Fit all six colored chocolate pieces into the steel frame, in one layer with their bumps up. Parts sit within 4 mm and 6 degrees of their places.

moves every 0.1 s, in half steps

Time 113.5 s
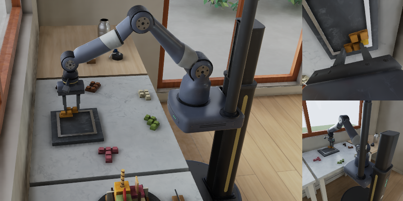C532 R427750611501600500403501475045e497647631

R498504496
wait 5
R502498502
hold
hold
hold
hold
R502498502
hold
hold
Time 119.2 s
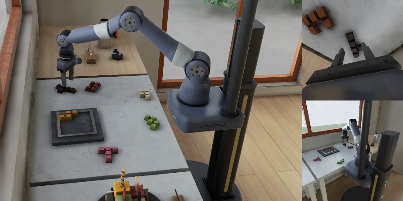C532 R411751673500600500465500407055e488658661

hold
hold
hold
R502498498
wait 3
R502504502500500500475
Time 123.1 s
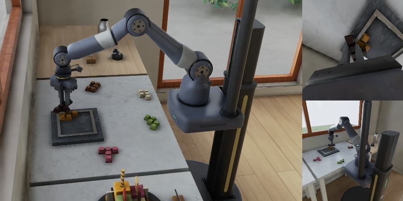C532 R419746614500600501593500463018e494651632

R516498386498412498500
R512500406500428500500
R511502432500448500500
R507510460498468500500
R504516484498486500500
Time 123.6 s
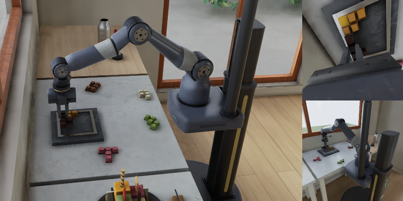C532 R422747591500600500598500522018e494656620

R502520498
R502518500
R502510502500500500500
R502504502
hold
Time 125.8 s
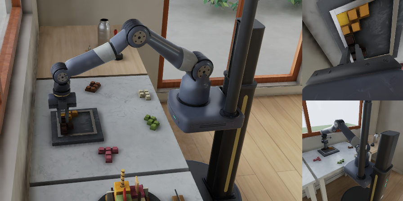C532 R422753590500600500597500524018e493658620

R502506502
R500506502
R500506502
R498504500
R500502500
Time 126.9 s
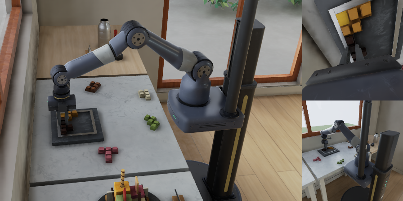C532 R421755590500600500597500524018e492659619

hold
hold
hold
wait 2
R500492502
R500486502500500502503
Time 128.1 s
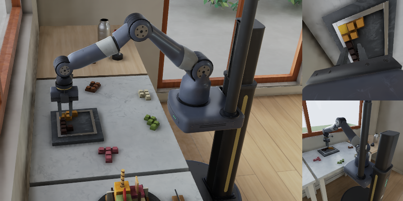C532 R424748599500600500598500519031e495653623

R531494619500520500500
R535498631500522500500
R535500633500522500500
R535498635500522500500
R535498633500522500500
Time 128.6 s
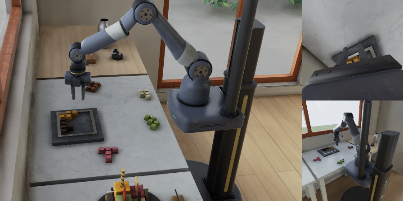C532 R432748635500600500600500499031e501641641

R535498635500522498500
R535498635500522498500
R535500631502522500500
R535500627502522500500
R530504613502520500500
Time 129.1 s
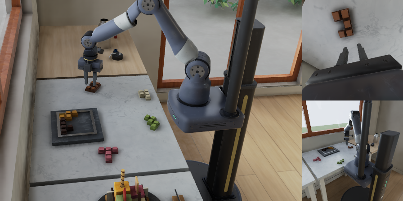C532 R441748670500600500598500478031e506636658

R524508596502516500500
R517512562500510500500
R511512536500506500500
R504508514
R502502504
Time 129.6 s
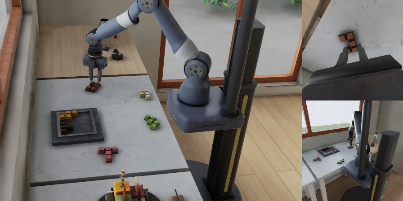C532 R444751682500600500596500471031e507637665

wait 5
R500500498
hold
hold
hold
R502504500
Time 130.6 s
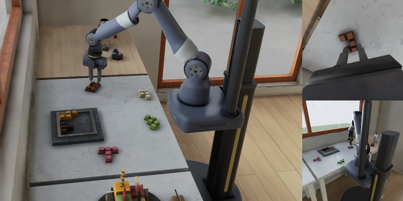C532 R444751682500600500596500471031e507637665

R502512500
R500524502
R500530502
R502530502
R502526500
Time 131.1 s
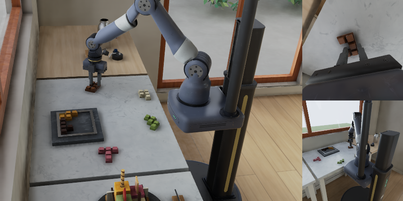C532 R444757682500600500596500471031e504640666

R502518500
R502508500
hold
R500500500
hold
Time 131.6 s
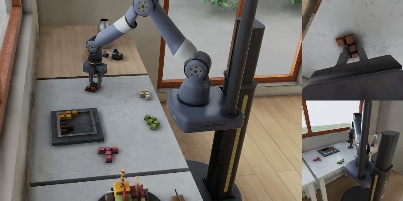C532 R444760682500600500596500471031e502641666

hold
R502498500500500500495
hold
hold
R502498500500500500495
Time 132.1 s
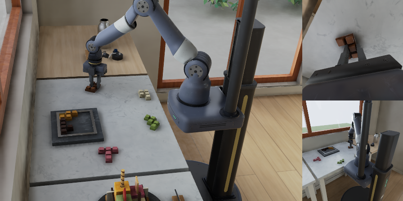C532 R444760682500600500596500471022e502641666

hold
R502498500500500500495
hold
R500498500500500500495
hold
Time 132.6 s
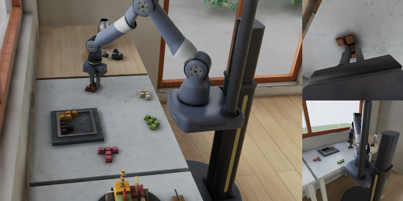C532 R444760682500600500596500471018e502641666

hold
R502498500
R502492500
R502484500
R502468498
R502454492
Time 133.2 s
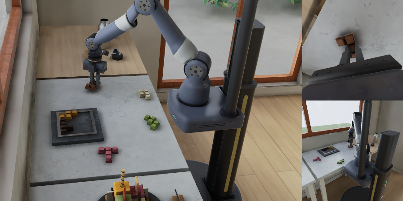C532 R444755682500600500596500471018e504640666

R501450470500494500500
R503454442500486500500
R502468406500480500500
R501482380500476500500
R501492370500472500500
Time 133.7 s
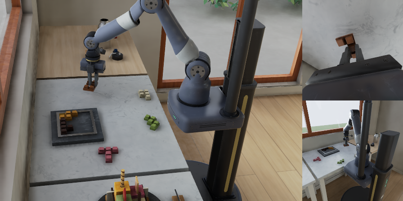C532 R444746659500600501599500487018e509634656

R503496366498472500500
R503498364498472500500
R501498366500472500500
R501498370500472500500
R501500378498474500500
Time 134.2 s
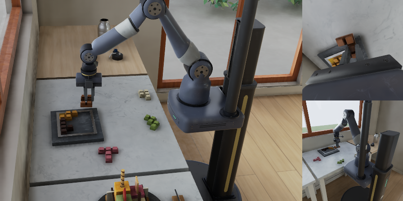C532 R444746623500600501599500514018e509634639

R502500400498478500500
R502504428498484500500
R501510458498490500500
R502518482
R500520496
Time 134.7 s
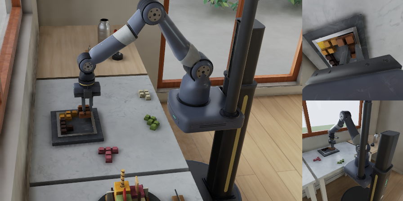C532 R445749609501600500597499524018e507637630

R500518500
R500510502
R502504502
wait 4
R502498502
R502498504
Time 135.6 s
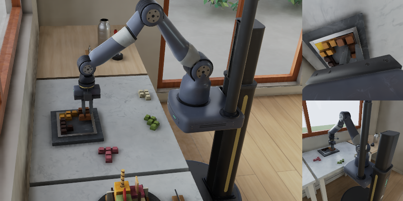C532 R445752609500600500597500524018e506638630

hold
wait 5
R502500500
R502500498
R502504498
R502508500
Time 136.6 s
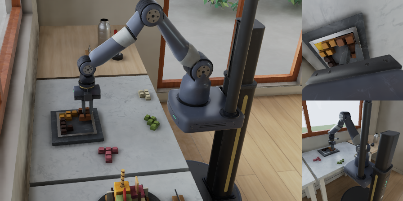C532 R445752609500600500597500524018e506639630

R502510502
R500508502
R502504502
R504502504
R504502504
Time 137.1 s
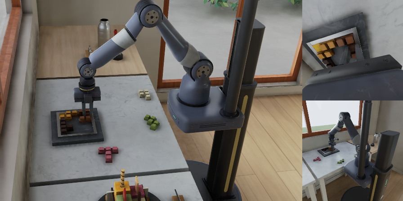C532 R445755609500600500597500524018e505639629

R502502504
hold
R502500502
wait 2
R502498502500500500510
hold
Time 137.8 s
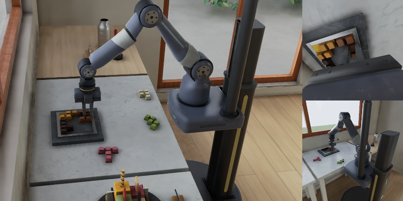C532 R445755610500600500597500524022e505640629

hold
hold
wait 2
R502494500500500500529
R502488502
R502476502
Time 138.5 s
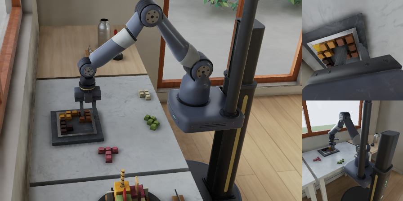C532 R445754610500600500597499524043e505639630

R506468506
R520470522
R541476541
R563486561
R582494576500502500500
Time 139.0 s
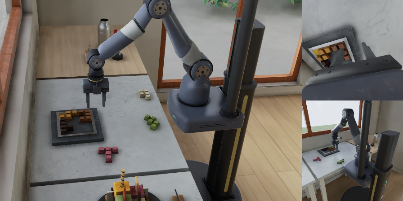C532 R455748620500600500597500524057e513632635

R590498588
R590498588500502500500
R590500588
R592500588
R592500588502502500500
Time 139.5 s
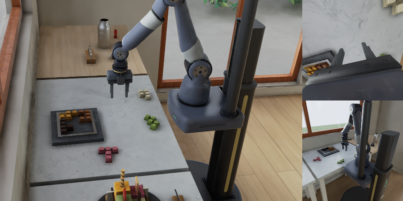C532 R480748643500600499598500522057e529622646

R592500590
R590500588
R588500584500502498500
R578504574
R565510565
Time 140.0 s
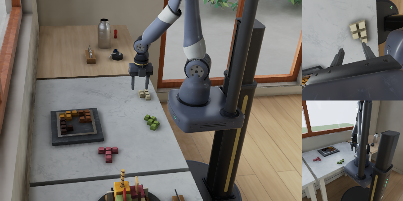C532 R502748665500600499598501520057e543617654

R543512545
R523512526
R508508512
R502504504502502500500
hold
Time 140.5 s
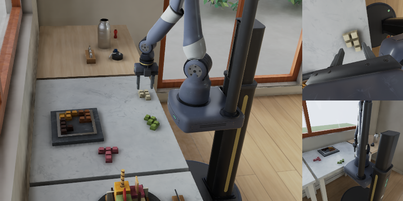C532 R507750670500600500598500520057e544617657

hold
hold
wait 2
R498502500
hold
hold
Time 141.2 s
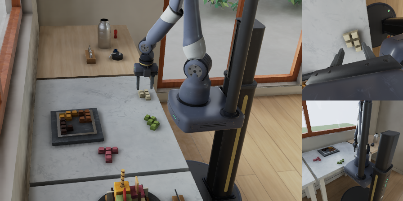C532 R507751670500600500598500520057e543617657

hold
R502504502
R502512502
R500524502
R500530502
R500530502
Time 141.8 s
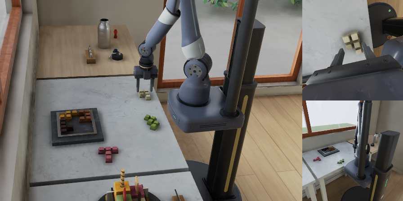C532 R507755670500600500598500520057e538619659

R502526500
R502518500
R500508500
hold
hold
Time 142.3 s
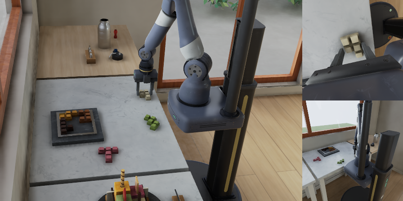C532 R507759670500600500598500520057e533621661

hold
R500500500500500500495
hold
hold
R500500500500500500495
hold
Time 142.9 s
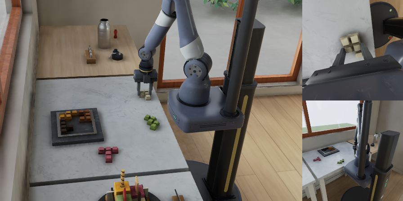C532 R507760670500600500598500520047e533621661

R500500502500500500495
hold
hold
R500496500
R502490500500500500495
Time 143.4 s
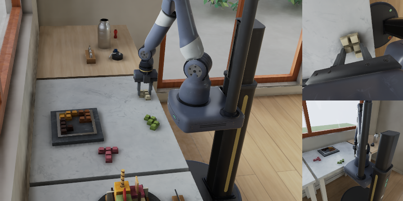C532 R507759670500600500598500520045e533621661

R500476498
R500460498
R490452486
R475454467
R455462439
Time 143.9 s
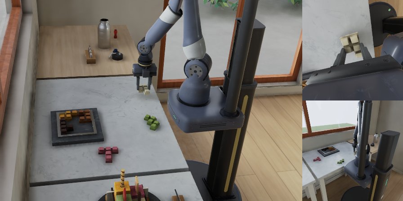C532 R504750666500600500598500520045e543617655

R434476415500498500500
R424488400
R422496394498498500500
R420500392
R418502392
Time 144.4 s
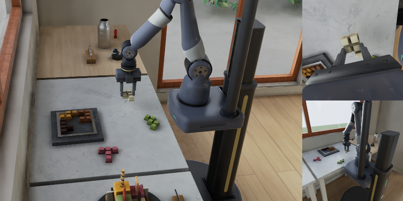C532 R485746640500600501598499521045e534619646

R420500394498498500500
R420500392
R420500394498498502500
R418500394498498502500
R422500398
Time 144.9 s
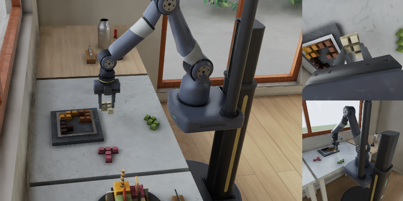C532 R463746611500600501597500523045e520628632

R422500400498498500500
R432500411
R449502431
R465508455
R484514478
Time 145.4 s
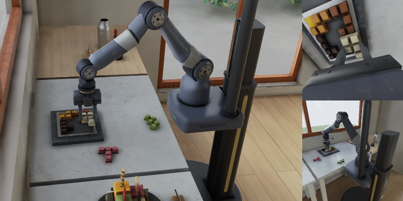C532 R447747590501600500597499523045e508639621

R494518494
R500518500
R500514502
R502508502
hold
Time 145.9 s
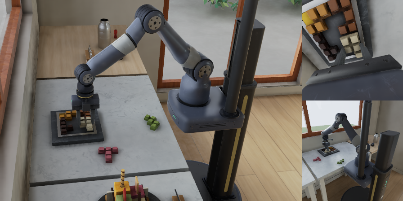C532 R446752589500600500597500524045e506642620

hold
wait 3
R502498504
hold
R502496502
hold
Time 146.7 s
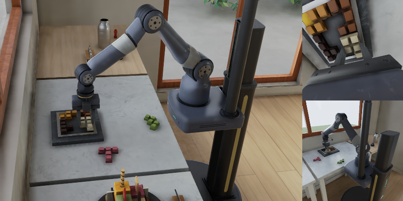C532 R446752589500600500597500524045e506642620

hold
R502498502
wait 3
R502500502
hold
R502502504
R502504504
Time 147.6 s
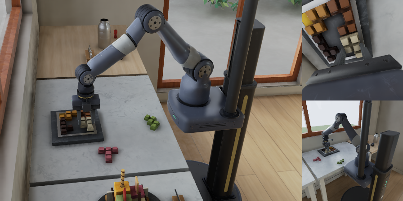C532 R446752589500600500597500524045e506642620

R502506502
R502506500
R502506500
R502506502
R502504504
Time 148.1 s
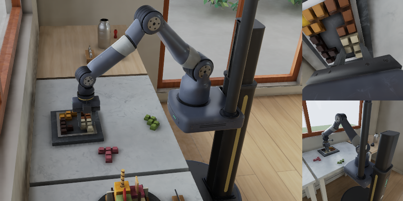C532 R446754589500600500597500524045e506643619

R502504504
R502502504
R504502502
hold
R502500502500500500500
hold
R502498502
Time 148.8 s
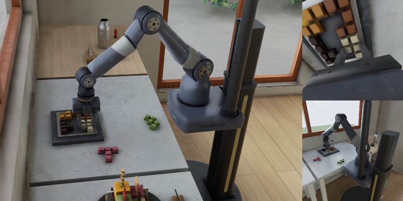C532 R446755590500600500597500524045e505643619

R502498502500500500510
hold
R502498502
hold
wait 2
R502494502500500500529
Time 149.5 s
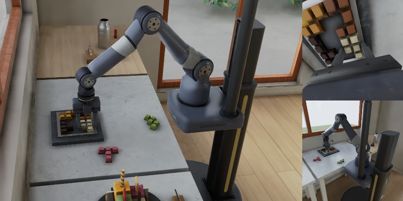C532 R447755590500600500597500524055e505643619

R502486502
R502474500
R504468496500496500500
R514470482500480500500
R525476463500460500500
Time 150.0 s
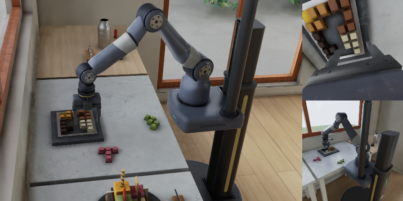C532 R448749588500600500595500530084e508640619

R541486441500438500500
R552494425500422500500
R556496417500414500500
R556498415500412500500
R556498415500412500500
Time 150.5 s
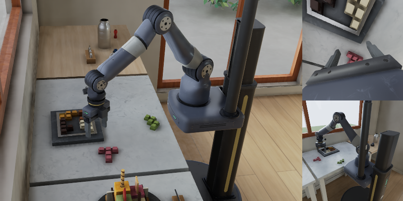C532 R461748568500600501552500585084e515639610

R554500419500414500500
R550504427498422500500
R543508441498436500500
R527508461500458500500
R514508480500476500500
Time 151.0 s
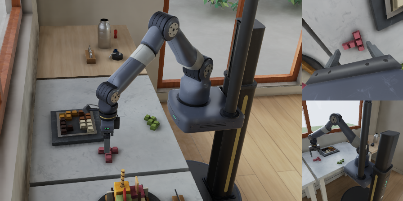C532 R472749550499600501491499600084e520642601

R506506492
hold
R502500502
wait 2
R500498502
hold
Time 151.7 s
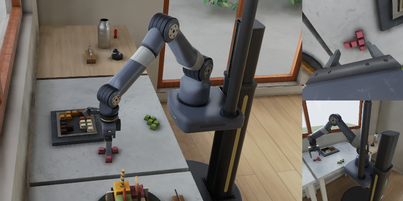C532 R473751549500600500487500599084e520643600

hold
R502504506
R504512508
R504522510
R502528508
R500528504
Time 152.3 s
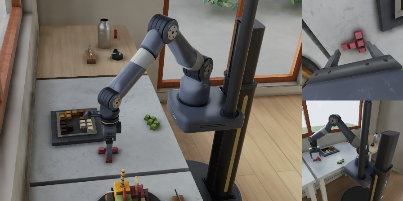C532 R474755550500600500487500599084e519644599

R502526504
R502518502
R500506502
R500500502
hold
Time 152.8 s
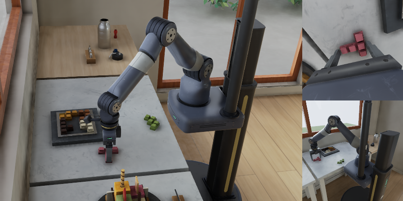C532 R474759550500600500487500599084e518646598

hold
R502498502500500500495
hold
R502498502500500500495
hold
R500498502500500500495
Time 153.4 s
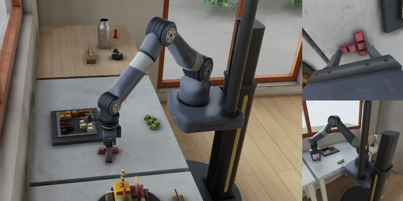C532 R474759550500600500487500599075e518646598

hold
R500498502500500500495
hold
R502494502
R502488502
R502476502498500500505
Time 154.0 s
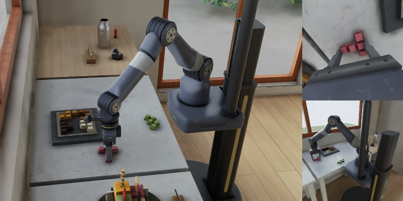C532 R474758550500600501487499599072e518646598

R500462502
R494452508500512500500
R486450516500532500500
R477460527500558500500
R467474537500582500500
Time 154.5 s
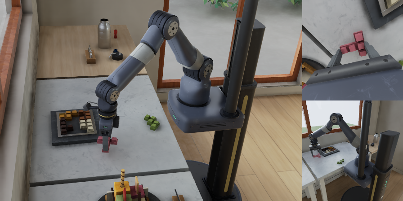C532 R471748553500600500511500599071e520641603

R461488541500594500500
R459496545500598500500
R459498545500600500500
R459498545500600500500
R459498545500600500500
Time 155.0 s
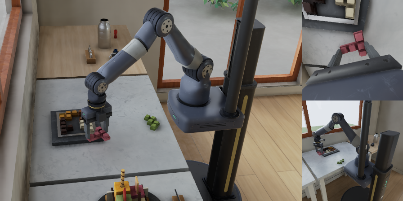C532 R459746564500600500586499552071e514641608

R459498545500600502500
R459498545500602502500
R459498545498602500500
R459498545498600500500
R459498545500602500500
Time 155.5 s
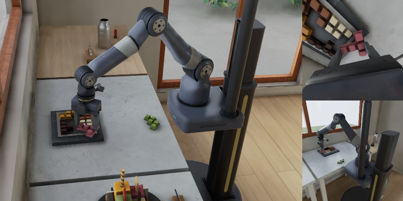C532 R448746576500600500592500460071e509643614

R461498543500598500500
R461498543500596502500
R467498537500584502500
R473500531498568500500
R482506520498544500500
